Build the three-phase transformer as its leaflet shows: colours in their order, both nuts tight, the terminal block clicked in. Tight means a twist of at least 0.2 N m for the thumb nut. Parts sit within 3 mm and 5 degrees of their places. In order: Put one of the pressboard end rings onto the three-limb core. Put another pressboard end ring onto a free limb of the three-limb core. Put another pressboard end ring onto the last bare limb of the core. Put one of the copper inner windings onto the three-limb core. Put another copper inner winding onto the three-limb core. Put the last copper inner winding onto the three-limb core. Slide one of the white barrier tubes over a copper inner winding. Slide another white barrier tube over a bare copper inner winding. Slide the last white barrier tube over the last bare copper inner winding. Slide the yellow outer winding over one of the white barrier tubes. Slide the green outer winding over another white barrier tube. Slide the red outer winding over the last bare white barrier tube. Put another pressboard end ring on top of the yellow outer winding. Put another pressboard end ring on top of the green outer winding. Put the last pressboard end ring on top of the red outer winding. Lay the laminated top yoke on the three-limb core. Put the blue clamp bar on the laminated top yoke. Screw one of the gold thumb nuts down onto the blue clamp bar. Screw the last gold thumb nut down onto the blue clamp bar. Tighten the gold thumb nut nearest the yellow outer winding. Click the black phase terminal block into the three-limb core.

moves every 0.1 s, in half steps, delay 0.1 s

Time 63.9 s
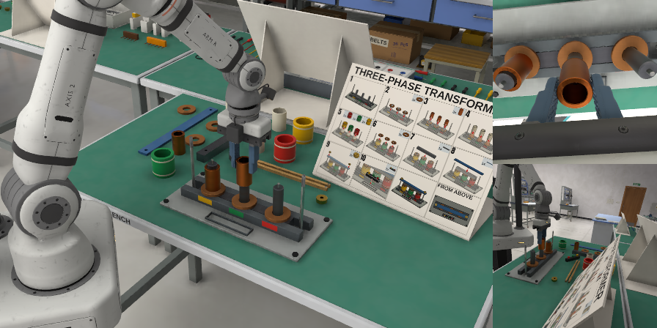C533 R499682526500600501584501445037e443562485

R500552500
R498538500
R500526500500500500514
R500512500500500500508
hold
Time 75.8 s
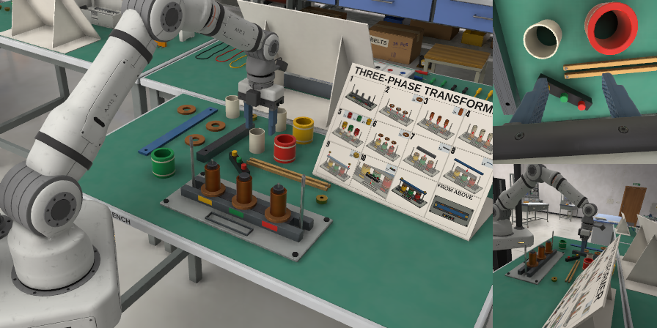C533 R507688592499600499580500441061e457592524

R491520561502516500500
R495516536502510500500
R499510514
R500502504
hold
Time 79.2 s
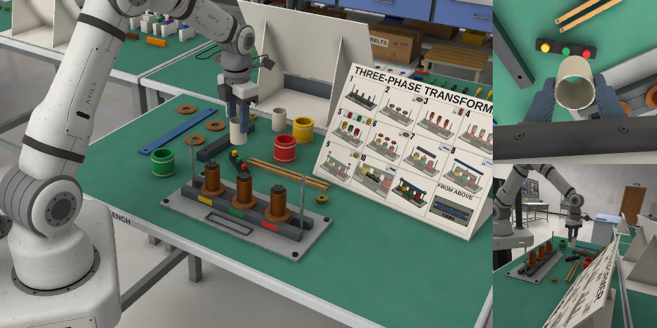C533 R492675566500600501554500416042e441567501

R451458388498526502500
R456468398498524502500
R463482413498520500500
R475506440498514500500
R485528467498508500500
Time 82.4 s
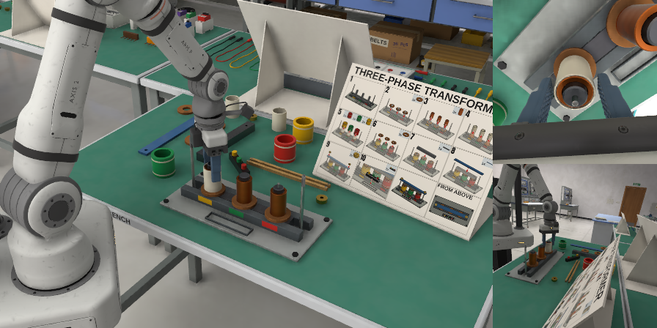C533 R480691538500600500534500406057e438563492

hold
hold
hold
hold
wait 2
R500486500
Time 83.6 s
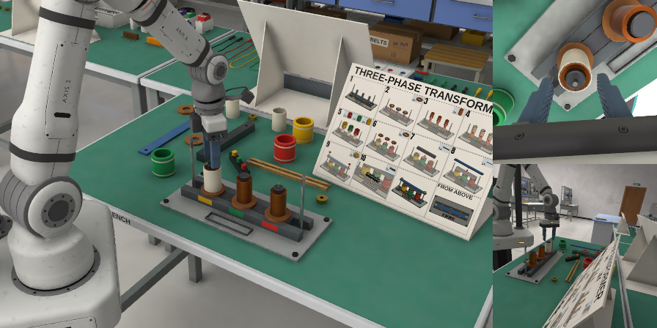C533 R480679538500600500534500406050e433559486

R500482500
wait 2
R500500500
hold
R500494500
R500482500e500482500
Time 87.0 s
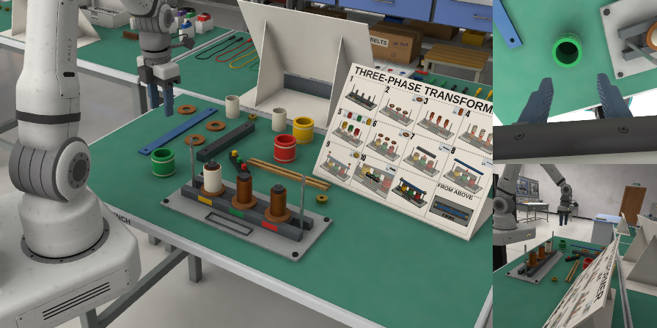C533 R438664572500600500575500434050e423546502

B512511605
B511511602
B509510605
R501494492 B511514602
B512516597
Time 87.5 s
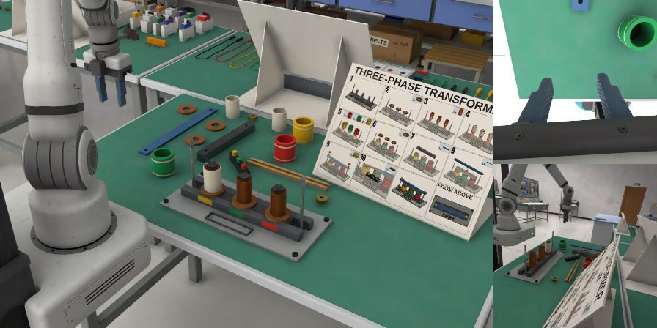C533 R408663580500600501592501460050e412546511

B507511592
B509514594
B511520581
B509517576
B508515576
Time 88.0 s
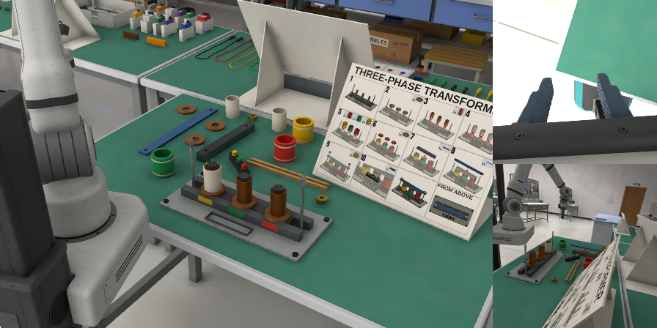C533 R373665582501600499600499490050e401546515

B511520572
B510520567
B509518565
B512521560
R496504506 B512522548
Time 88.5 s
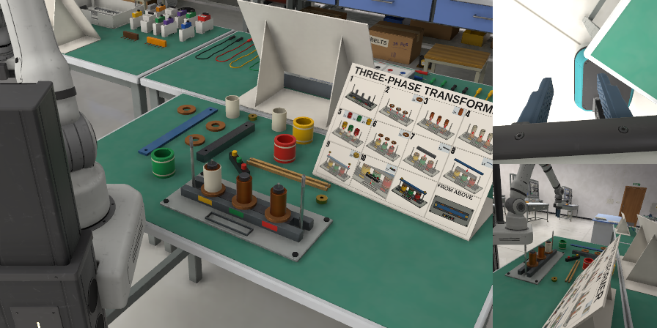C533 R347663571499600501598501517050e392546515

R495506508 B508518536
B507519534
B507521526
B505521523
B503521517
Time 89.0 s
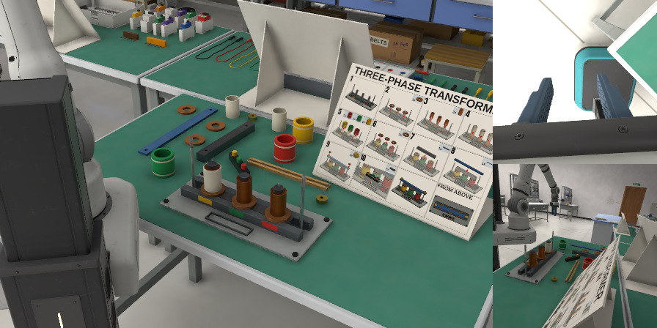C533 R337664568500600500596500527050e388546516

hold
R498502502
hold
hold
hold
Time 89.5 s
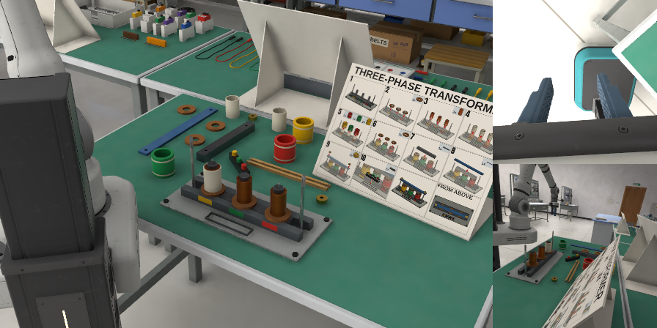C533 R337664567500600500596500529050e387546516

hold
R502500500
hold
hold
hold
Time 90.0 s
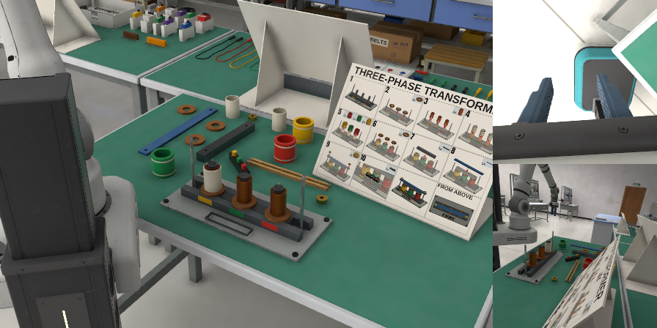C533 R337664567500600500596500529050e387546516

R510492505 B500500500
R525486514500504500511
R554490532500508500500
R582500549500510500500
R602510560500512500500
R611518565500514500500
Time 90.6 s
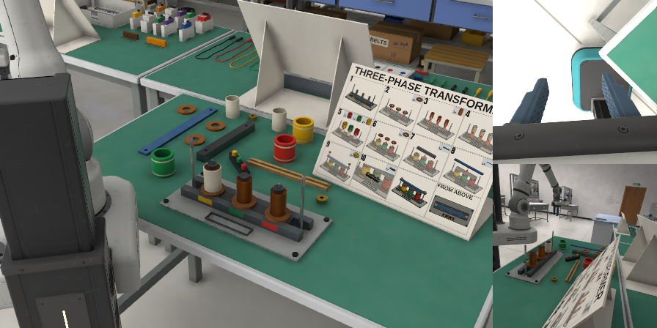C533 R352663576499600500598501522061e393545518

R615522567500514500500
R617524568500514498500
R617522568502514498500
R617522568502516498500
R617522570500516498500
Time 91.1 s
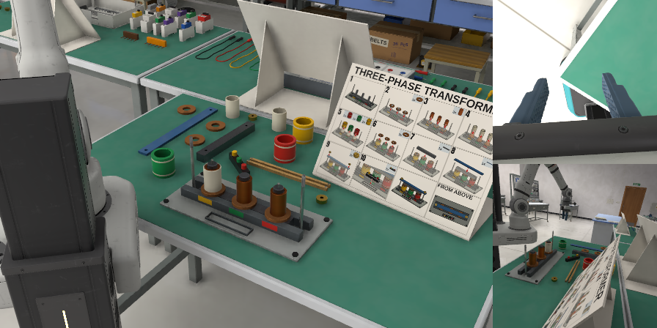C533 R378668592499600500599501511061e400547527

R617524568500514498500
R615522569500514498500
R615522567502514498500
R617522570502516498500
R617524570500516498500
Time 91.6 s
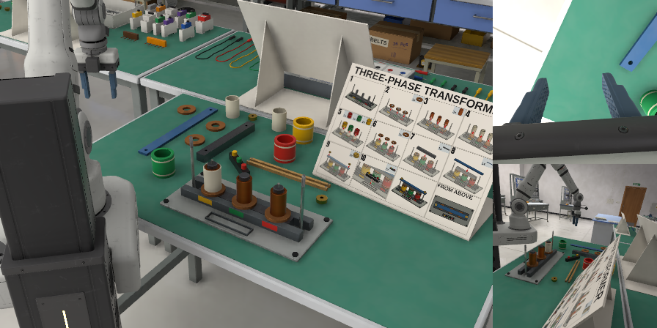C533 R410674611499600500600501497061e410553542

R617522570500514498500
R615524567500514500500
R615522567502514500500
R615524567502514498500
R617522570500514498500
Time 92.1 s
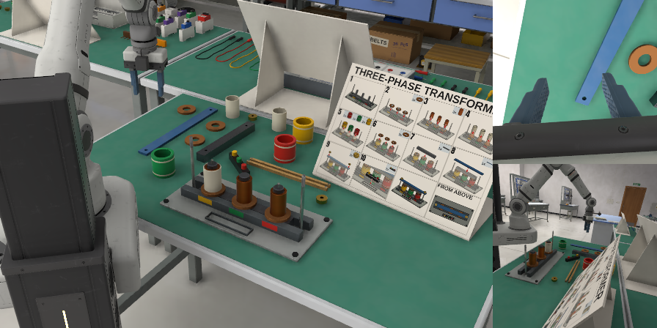C533 R436679626499600500599501485061e424564556

R615522567500516498500
R617524570500516498500
R615524567502514498500
R615524567502514500500
R611522565502514500500
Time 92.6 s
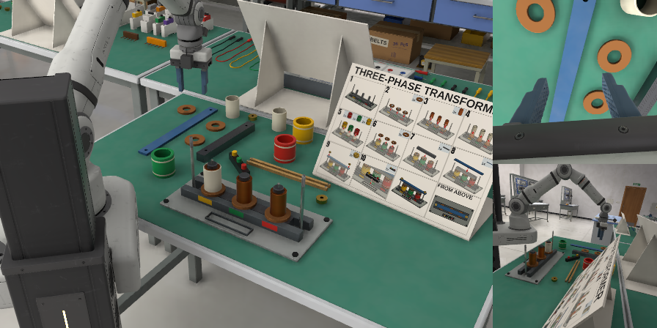C533 R465685643499600500596501473061e440582569

R600522560500512500500
R582522551500510498500
R557522535500508498500
R535518519
R513510509
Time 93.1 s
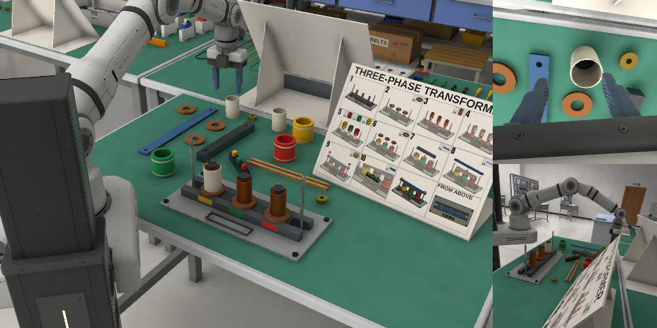C533 R486691656499600500593501464061e450602577

hold
hold
hold
R501506492
R503514484
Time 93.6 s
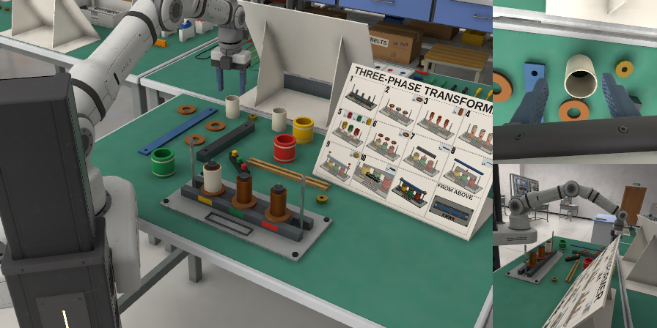C533 R487692656500600500593500464061e450602577

R503530482
R503542486
R500540494
R500528498
R500512500
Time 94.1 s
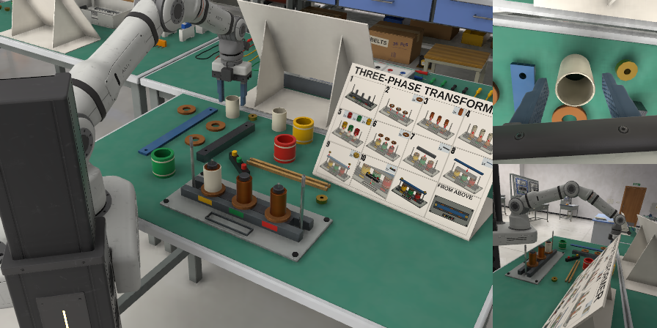C533 R487700653500600500593500464061e451604577

hold
R500500500502502500500
R500500498502502500471
R500498498500500500500
hold
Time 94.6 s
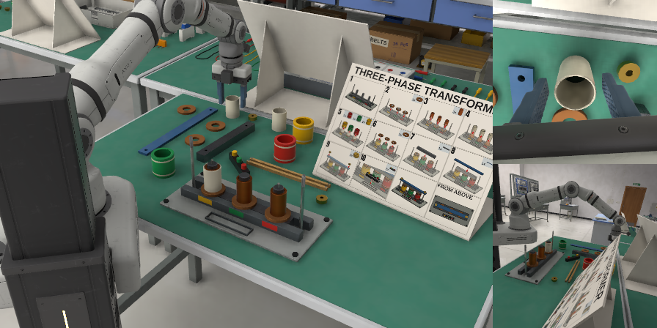C533 R487701653500600501593501463056e451603577

R500500500
hold
hold
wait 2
R500484496
R501468488
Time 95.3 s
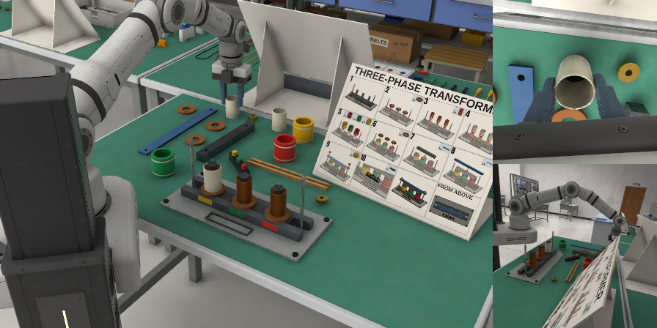C533 R487700653499600500593501464042e451603576

R503448458500502500500
R506444424500504500500
R511448393500506500500
R510460374500506500500
R511470368498506500500
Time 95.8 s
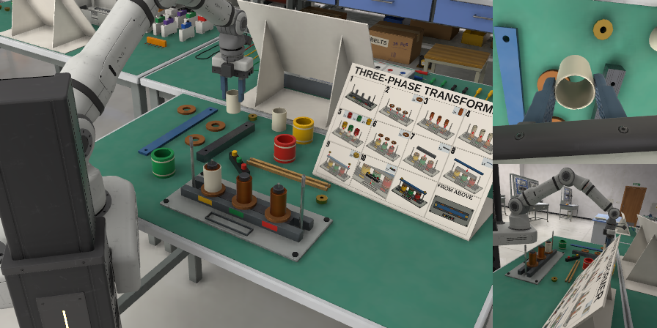C533 R489688633500600501592501460042e450582563

R511472366498506502500
R511474366498506502500
R513474367500506500500
R513474367498506500500
R511474366498506500500
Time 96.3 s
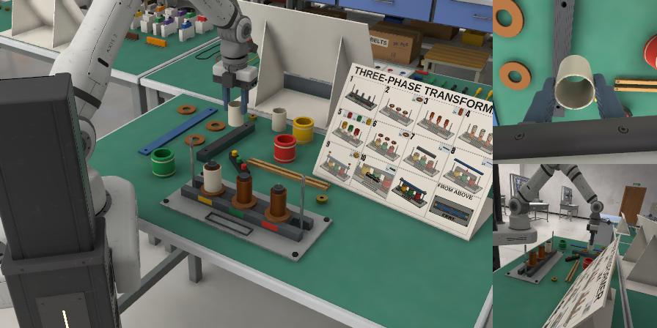C533 R492681596500600501589501455042e449563543

R511474366498506500500
R511474366498506500500
R513472367498506500500
R513474367498506502500
R513474367498506502500
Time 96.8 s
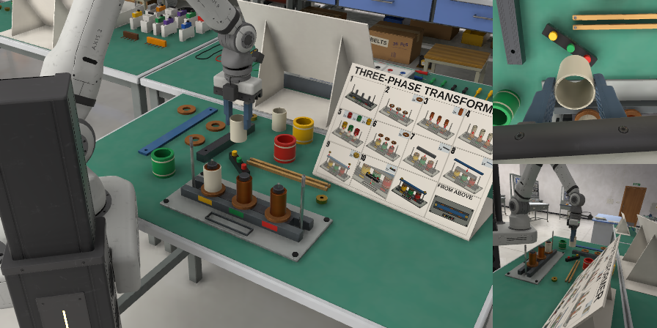C533 R495674563499600501587501450042e445551522

R513474365498506500500
R515474367498506500500
R512478371498506500500
R511494387
R509510406498504500500
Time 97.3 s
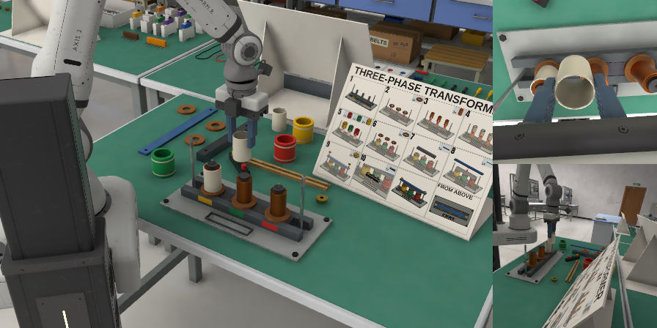C533 R498670534500600501585501447042e438546506

R507522442
R506526472
R503518492
hold
hold
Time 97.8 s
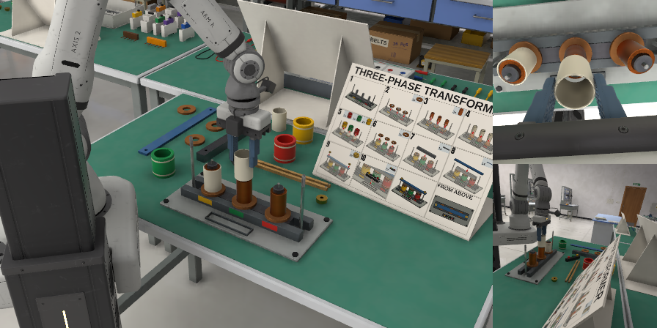C533 R498674526500600500584501446042e441546504

hold
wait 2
R502502502
hold
R502504502
R500506500
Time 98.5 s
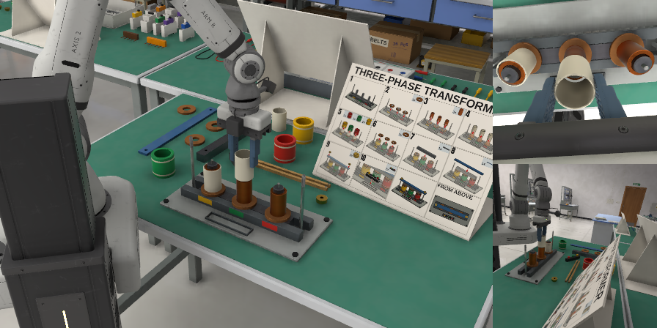C533 R499675526499600500584501446042e442547505

R500510500
R500510500
R500506500
hold
hold
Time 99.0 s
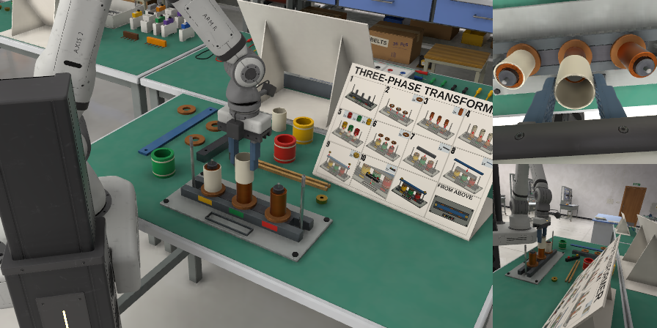C533 R499677526500600500584501446042e443547505

R500514500
R500530500
R500552500
R500562500
R500556500
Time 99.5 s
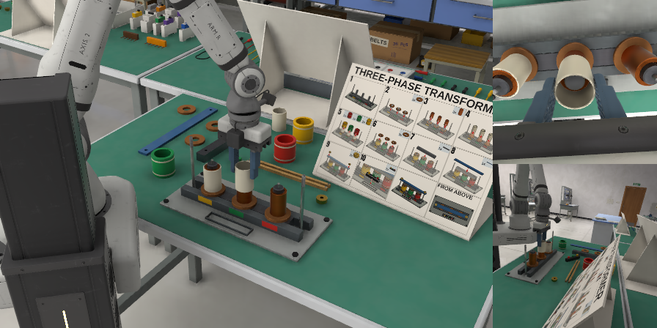C533 R499687526499600500584501446042e450550508

R500538500500500500515
R500516500500500500508
hold
R500500500
hold
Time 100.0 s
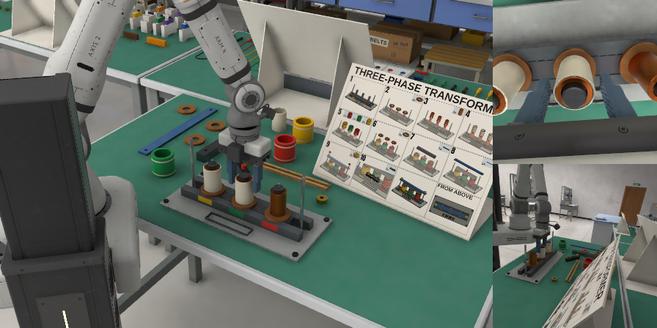C533 R499691526499600500584501446050e454553509

hold
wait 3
R500482500
R500464502
R501442508
R504434522500498500511
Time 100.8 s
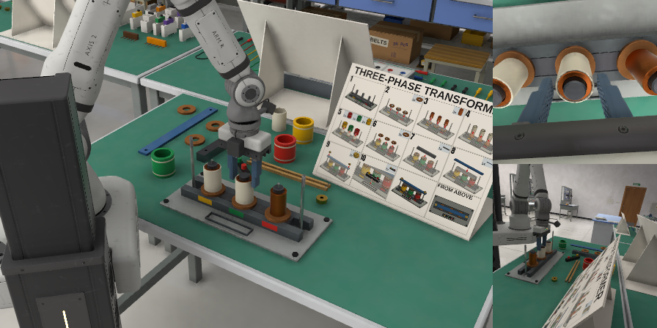C533 R499684527499600500584501446050e449550508

R513446557500494500500
R521468592500492500500
R527494618500490500500
R530508631500488500500
R529516635502486500500
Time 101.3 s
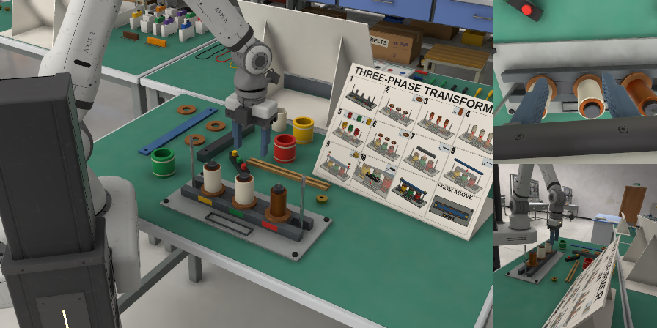C533 R504677549500600500588500452061e449552516

R531520637502486500500
R529520635502488500500
R529520637502488500500
R531520637502488498500
R531520637502486498500
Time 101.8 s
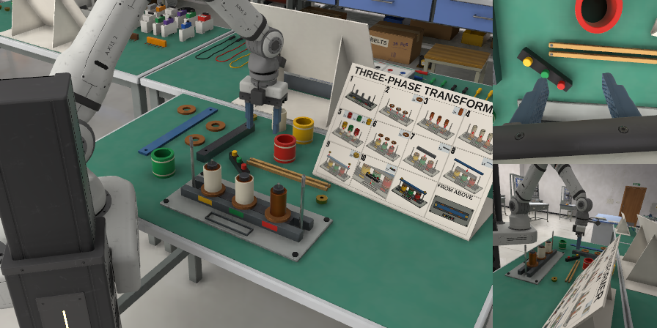C533 R511682584499600500593500462061e459564536

R531518635502488500500
R531518635502488500500
R531520635500488500500
R530520633500486498500
R526522620502488498500
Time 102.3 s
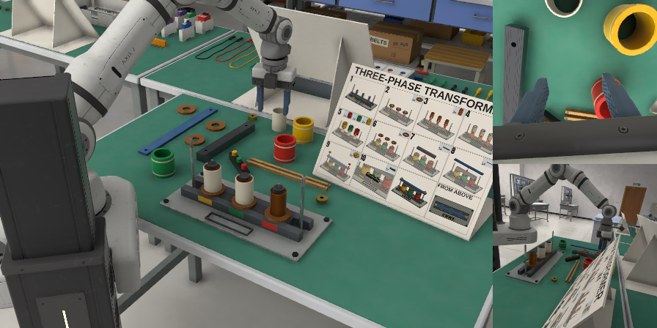C533 R519687621500600499597500474061e465585556

R524520602502490498500
R517520570502494500500
R511518541
R507510517
hold
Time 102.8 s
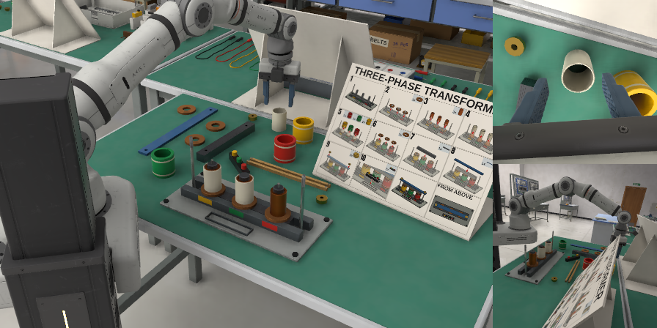C533 R522691634499600500597501478061e468602565

hold
hold
R500500500
R500502500
R500510498
R500520496
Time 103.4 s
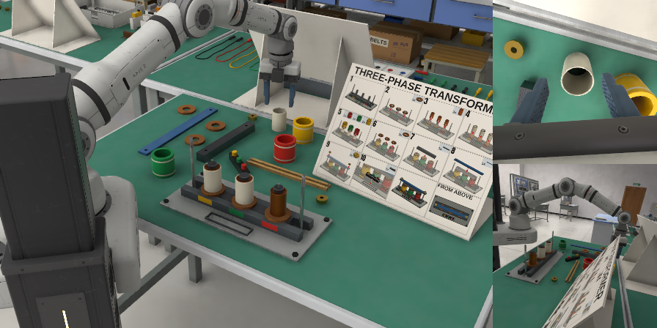C533 R522692634500600501597501477061e468602565

R501534492
R501542492
R503538492
R502526496
hold
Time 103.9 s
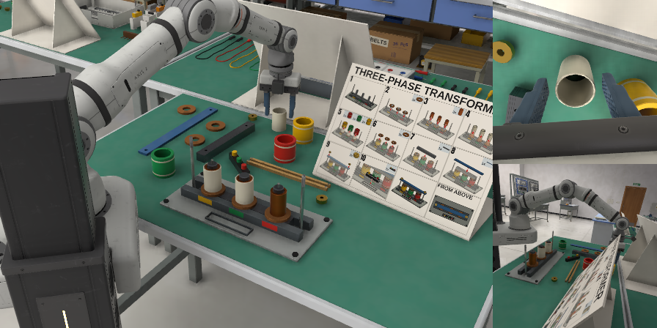C533 R523700633500600501597501477061e470605566

hold
hold
R498500500500498500471
hold
hold
hold
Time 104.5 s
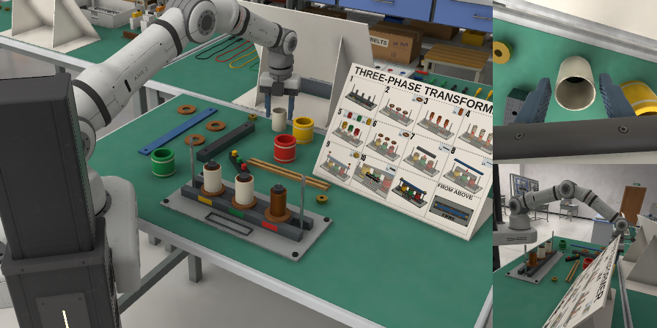C533 R522701633500600501598501478046e469605566

hold
hold
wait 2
R500482500
R500462498
R500430494
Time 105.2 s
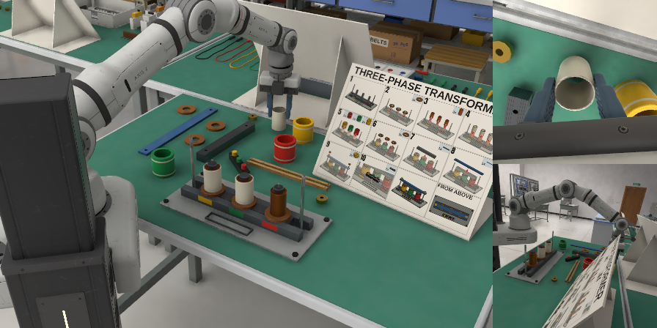C533 R522697633500600501598501478042e469603565

R499412484
R498408452500498500500
R497422415500494500500
R497440383500492500500
R495458367498490502500
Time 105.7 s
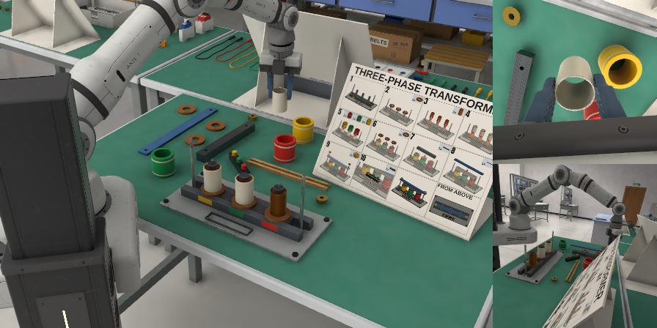C533 R522677614500600501598500482042e465583553

R493472361498490502500
R493476361498490500500
R493478359498490500500
R495478359498490500500
R495478359500490500500
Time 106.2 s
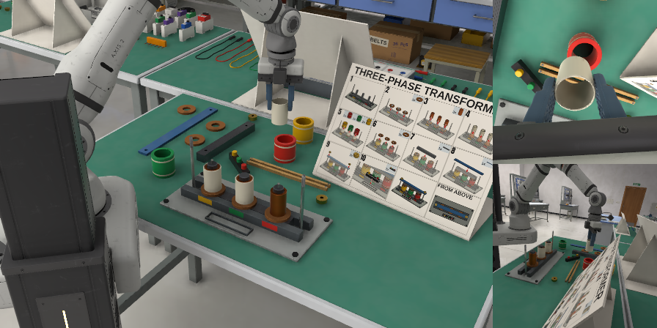C533 R520671579500600501600500491042e460563532

R495478359500490500500
R493478359498490500500
R495480361498490502500
R495480361498490502500
R495480359498490500500
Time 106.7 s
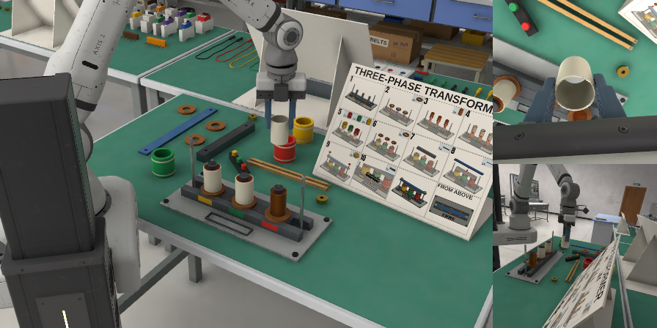C533 R519666547500600501600500499042e452552513

R495488359498490500500
R495502363498490500500
R497526385498490500500
R499544414
R500548452498496500500
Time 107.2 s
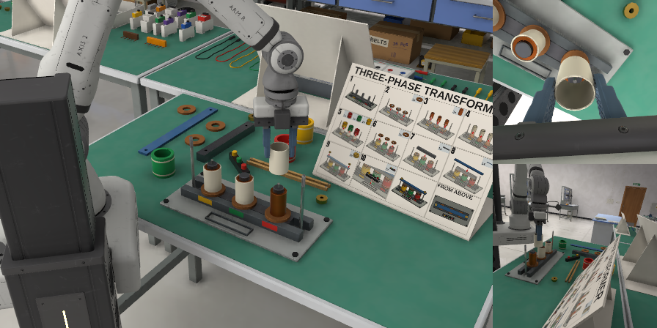C533 R518669517500600501600500507042e450549501

R502540478
R500522494
hold
hold
hold
R500500502
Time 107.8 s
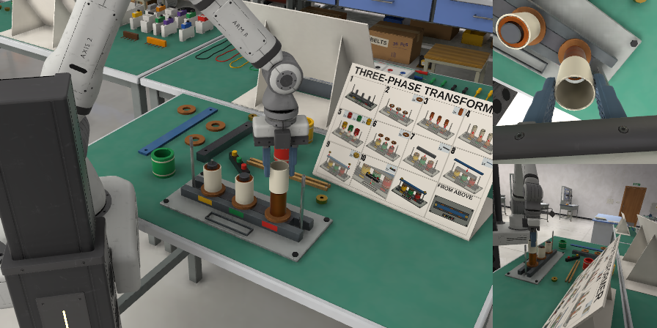C533 R518675514500600500600500508042e453551501

R500502502
R500506500
R500510500
R500512500
R500508500
R500504500
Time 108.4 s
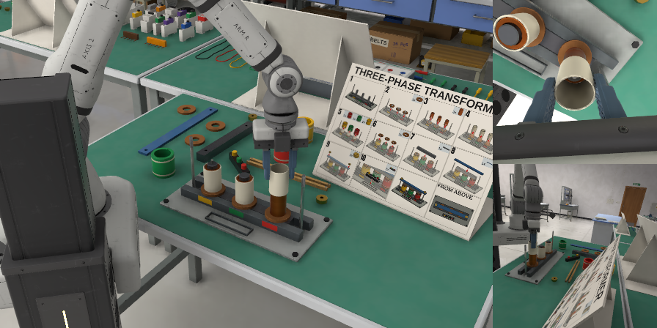C533 R518677514500600500600500508042e454551501

hold
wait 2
R500512500
R500530500
R500552500
R500562500
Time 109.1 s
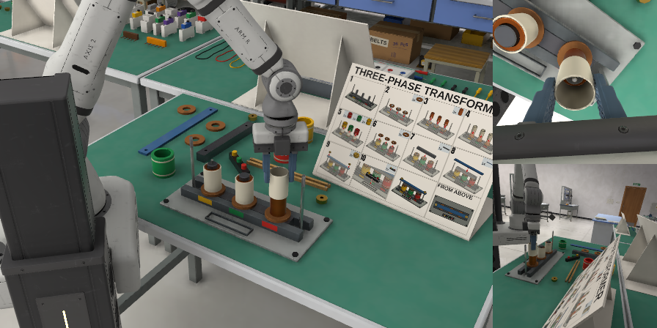C533 R518682514500600500600500508042e458554502

R498554500
R498536500500500500514
R498518500500500500508
hold
hold
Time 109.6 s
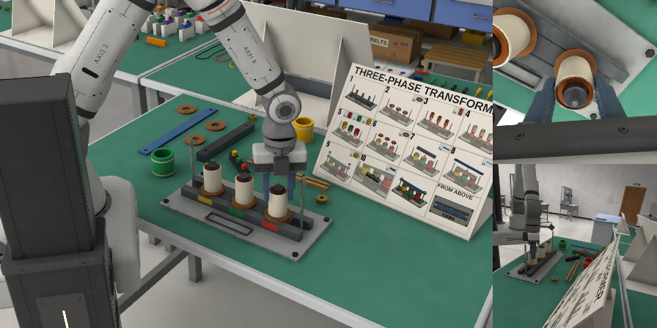C533 R518691514500600500600500508049e464557503

hold
hold
R502484500
R502466502
R501444508500502500500
R503434518500504500528
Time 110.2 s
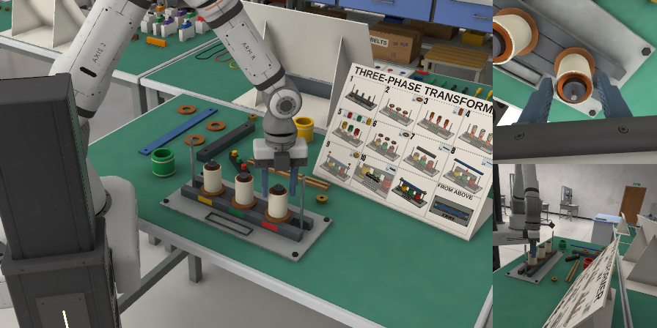C533 R518685515500600500600500507050e460555503

R508444549500512500500
R514466581500520500500
R517490610500528500500
R518508624500532500500
R518516630502532500500
